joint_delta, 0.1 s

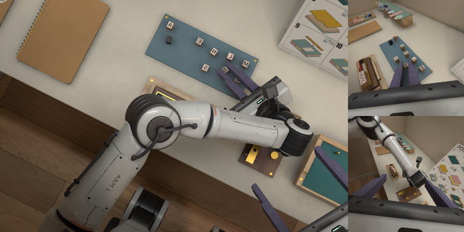R joints 62 49 -25 136 -90 82 20, 391 -78 252, 42 69 -59, 85 -53 -1, 128. L joints 99 -6 -118 72 -104 104 138, 549 112 38, 34 69 -64, 90 -44 0, 14. Torso joints 235. Base. Camera 306 126 1303, 8 4 -100, 46 -89 0

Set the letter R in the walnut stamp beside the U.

R501500500501500500501500 L531524511559499500495497
